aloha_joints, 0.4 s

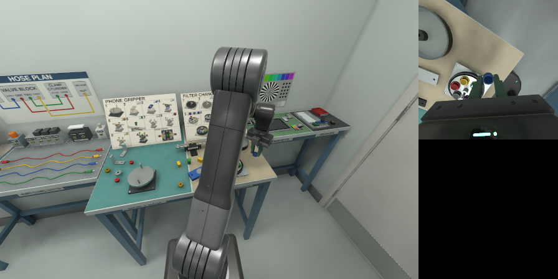R joints 27 36 83 0 61 20, 483 -287 109, 0 -1 -100, -73 -68 0, 24. Torso joints 446. Base. Camera -82 -8 648, 79 -6 -62, -8 -100 0
[0.466, 0.630, 1.446, -0.005, 1.060, 0.355, 0.22, 0.446, 0.000, 0.000, 0.000]

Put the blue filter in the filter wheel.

[0.311, 0.528, 1.650, 0.001, 0.964, 0.792, 0.00, 0.446, 0.000, 0.000, 0.000]
